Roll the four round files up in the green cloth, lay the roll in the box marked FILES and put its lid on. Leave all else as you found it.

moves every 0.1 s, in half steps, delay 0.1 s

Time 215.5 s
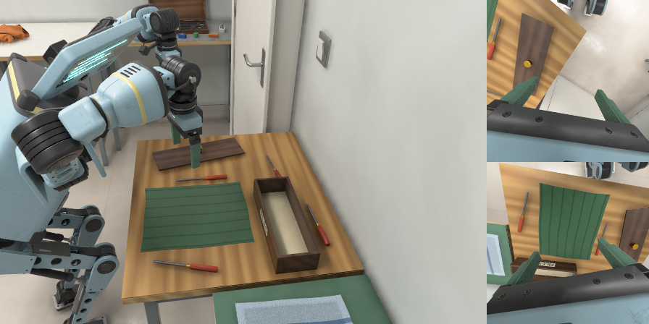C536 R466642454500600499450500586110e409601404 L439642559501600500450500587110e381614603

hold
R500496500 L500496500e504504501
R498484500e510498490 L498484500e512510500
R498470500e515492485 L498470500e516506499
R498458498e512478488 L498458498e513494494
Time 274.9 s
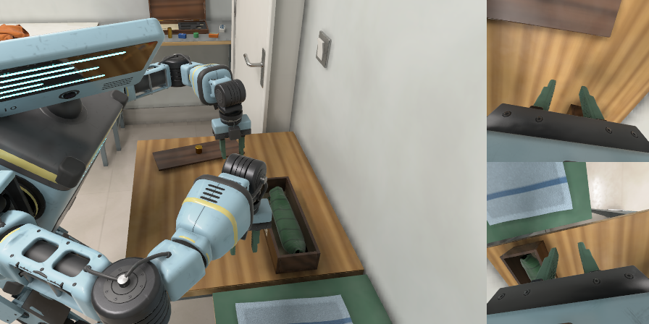C536 R502669398502600500401502484039e462622333 L493674503505600501596495529046e447630562

R474496489 L419502580499492506500
L419506580499492504504
L422508578499492504500
R500500500 L427512573499492504500
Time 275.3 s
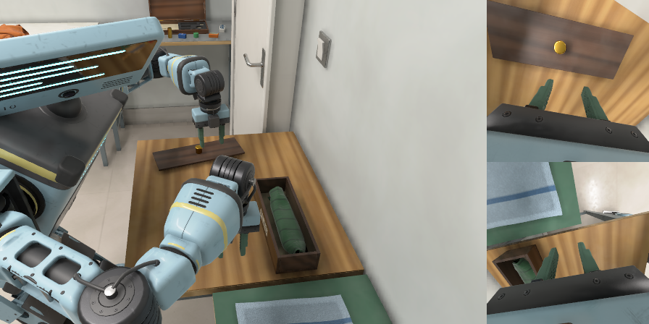C536 R497668396500600500401500484039e460622329 L474675522502600500594498535055e419628578

L447526551501494504500
L473538525
L492528509
L498510502
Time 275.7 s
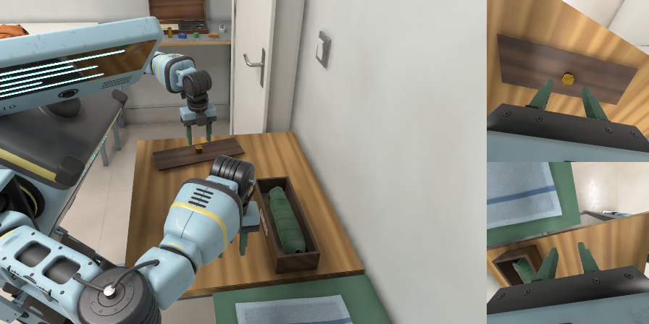C536 R497668396500600500401500484039e460622329 L467681529500600500593500537055e408627580

hold
L500500500
L502502500500500500496
L500516502
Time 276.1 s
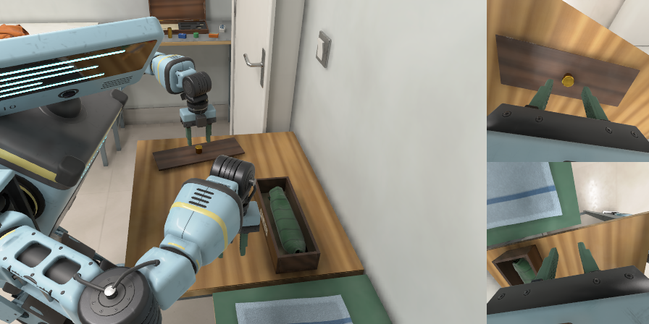C536 R497668396500600500401500484039e460622329 L466682530500600500593500537054e408627580

L498528502500500500492
L498534502
L498532502
L498520502
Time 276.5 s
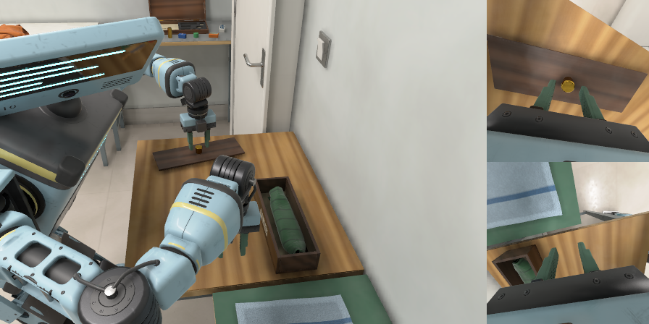C536 R497668396500600500401500484039e460622329 L466687530500600500593500537046e408628580

L500506502
hold
L500500500500500500460
L500500500500500500460
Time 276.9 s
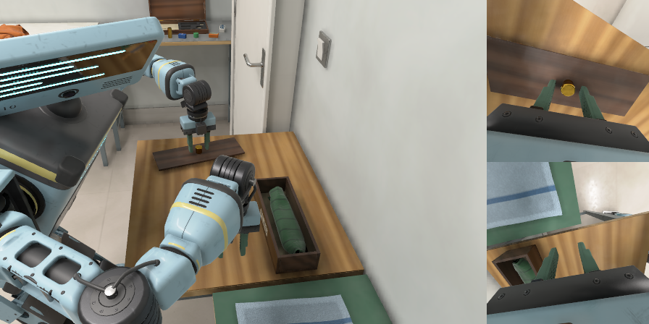C536 R497668396500600500401500484039e460622329 L466689530500600500593500537044e408628580

L500500500500500500460
L500500500500500500471
hold
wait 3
L500478498
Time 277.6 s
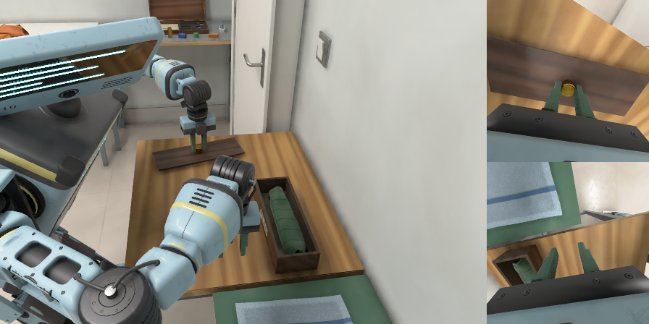C536 R497668396500600500401500484039e460622329 L466689530500600500593500537025e408628580

L503452494500502500500
L516430481500512500500
L530422459500524500500
L546438434500538500500e590498475
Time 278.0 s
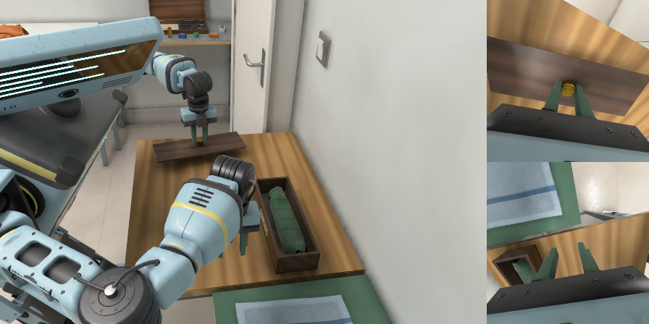C536 R497668396500600500401500484039e460622329 L469676526500600500596500529025e414628579

L557464417500548500500e610496460
L562480410500552500500e611498452
L565486409498552500500e610502440
L563488408498552500500e600502436
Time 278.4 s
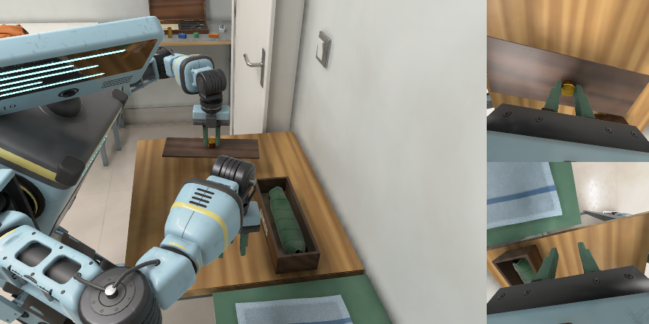C536 R497668396500600500401500484039e460622329 L482670507500600500600500492025e437627569

L563488408498554500500e593498429
L563488406500554498500e586496425
L565486409500552498500e579496420
L565486409500552500500e571494416
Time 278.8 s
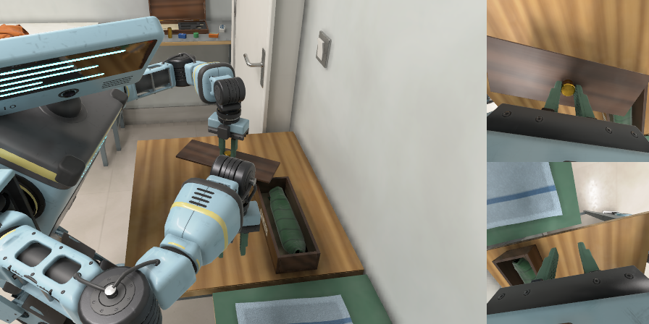C536 R497668396500600500401500484039e460622329 L494668490500600500591500458025e452627557

L563486408498554500500e564492411
L563488408498552498500e557490407
L565488409498552498500e549488406
L562488410500552500500
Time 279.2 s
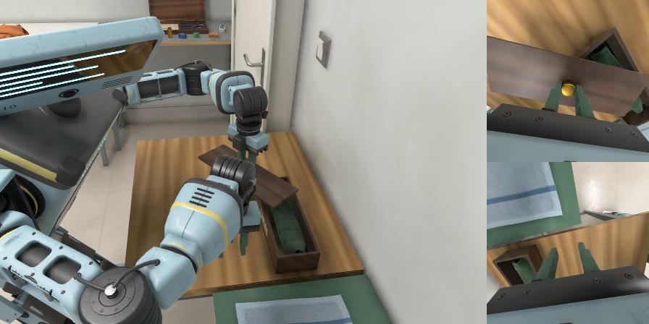C536 R497668396500600500401500484039e460622329 L509665468500600500563500423025e469625533

L562486410500552500500
L564486411498552498500
L562488414498550498500
L550490430498542498500
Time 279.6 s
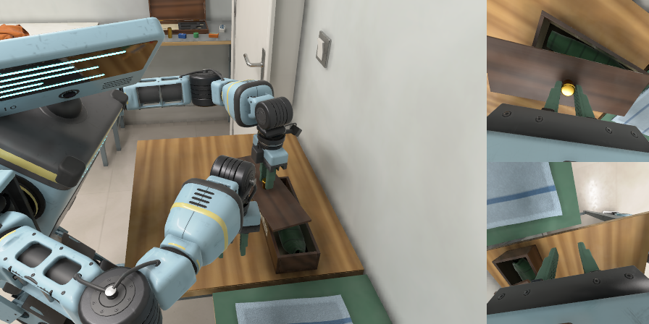C536 R497668396500600500401500484039e460622329 L521663451499600500534501406025e475623515

L536492450500530498500
L519496475500514498500
L507498493
L502498502498500500500
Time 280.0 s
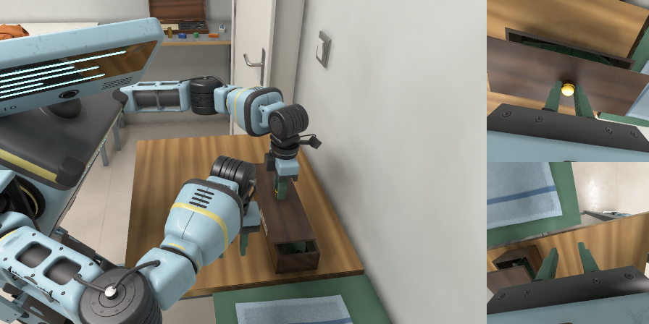C536 R497668396500600500401500484039e460622329 L527662442500600501516501401025e477621499

hold
hold
hold
L515520499
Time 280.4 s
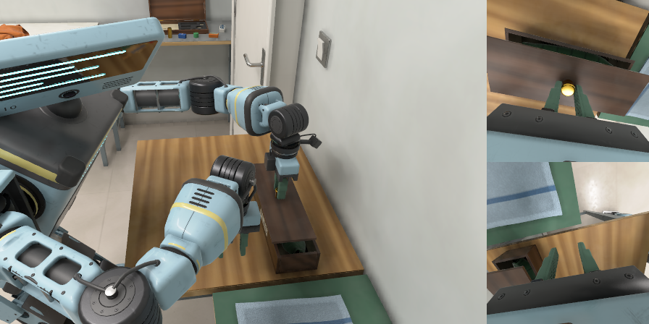C536 R497668396500600500401500484039e460622329 L527662442500600500516500401025e477621499

L527540495
L526546493
L515536495
L506528499
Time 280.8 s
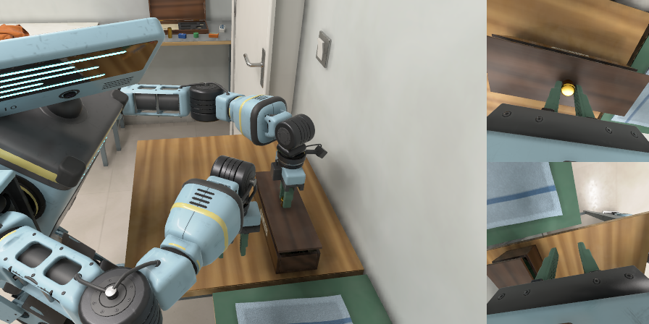C536 R497668396500600500401500484039e460622329 L532670441500600500516500401025e477625494

L502520500e500504500
L500516500
L500512502
L499512504502498500500
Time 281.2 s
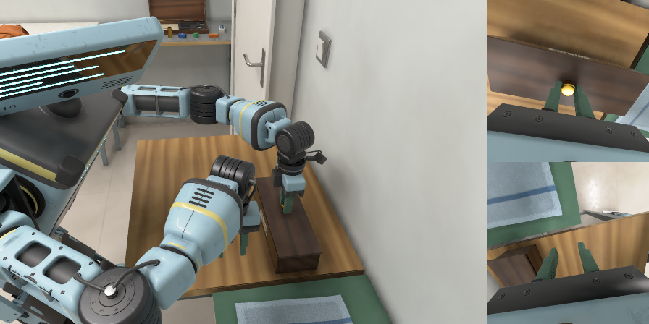C536 R497668396500600500401500484039e460622329 L532674441500600499516499401025e477626495

L499510506
L498512510
L498512512
L498514512
L500516510
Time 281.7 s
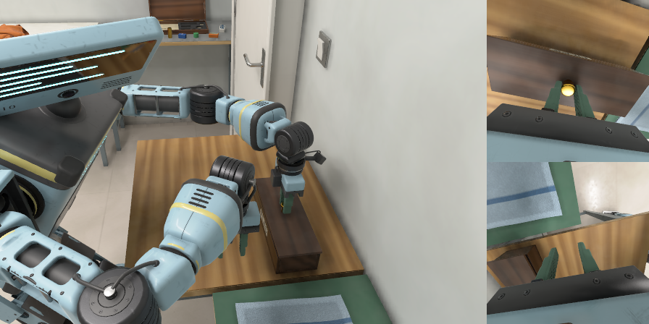C536 R497668396500600500401500484039e460622329 L532674442501600500516499401025e477626496

hold
hold
L500514510
L500514512
L500514512
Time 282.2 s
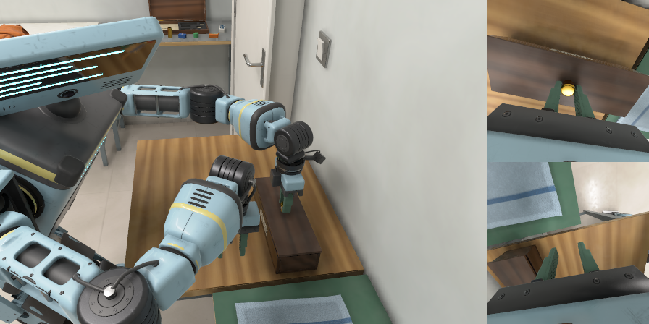C536 R497668396500600500401500484039e460622329 L532674443501600500516500401025e477627497

L499506506
hold
L499508504
hold
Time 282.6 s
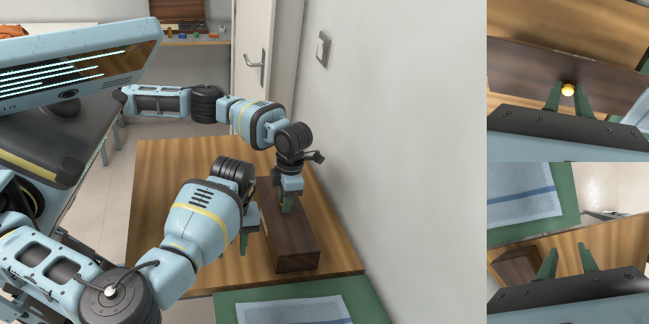C536 R497668396500600500401500484039e460622329 L532675443500600500516500401025e477627498

hold
L500508500
L501506496
L502506492
L502508490
hold
L500508498
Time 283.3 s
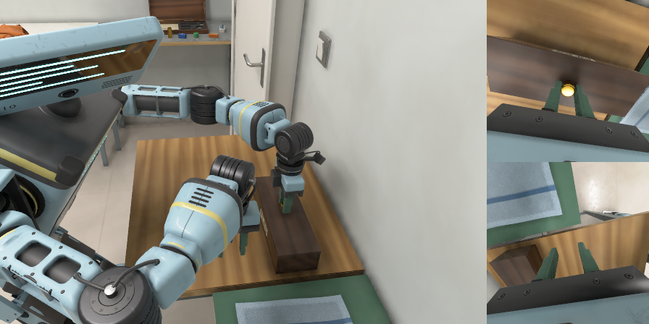C536 R497668396500600500401500484039e460622329 L532675443500600500517500401025e477627496

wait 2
L500508502
L499508506
L498508508
L498508512
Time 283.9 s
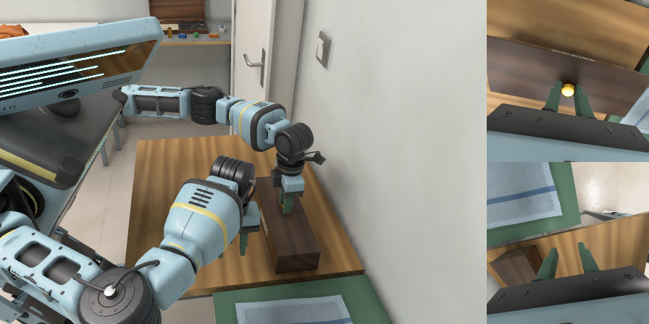C536 R497668396500600500401500484039e460622329 L532675443500600500517500401025e477627497

L498510508
hold
L500508502
hold
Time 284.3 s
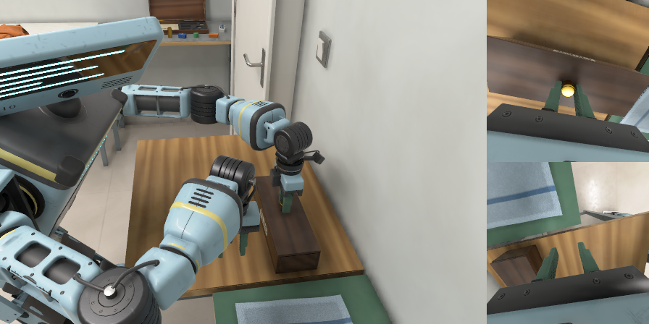C536 R497668396500600500401500484039e460622329 L532675444501600500516500401025e477627498

hold
L500494498
L499476494
L491452492
L481440492
L478446498500502500500
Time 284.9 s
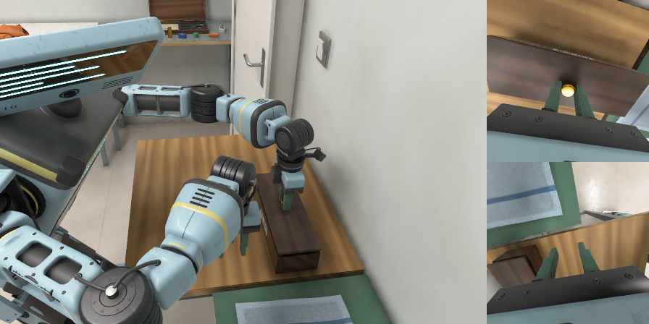C536 R497668396500600500401500484039e460622329 L531671443500600501517501401025e477625497

L481458502e497474518
L489478502
L496490499
hold
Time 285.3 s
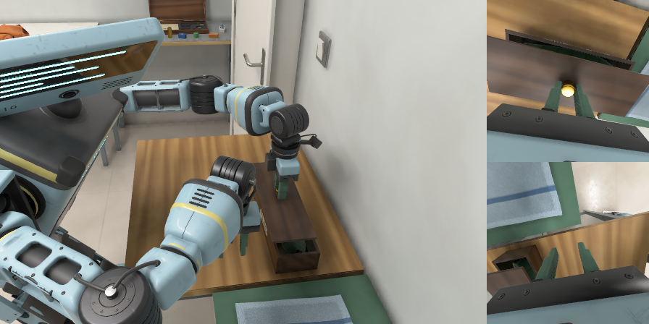C536 R497668396500600500401500484039e460622329 L527662443500600501516501401025e477620499

hold
hold
L513522496
L524544492
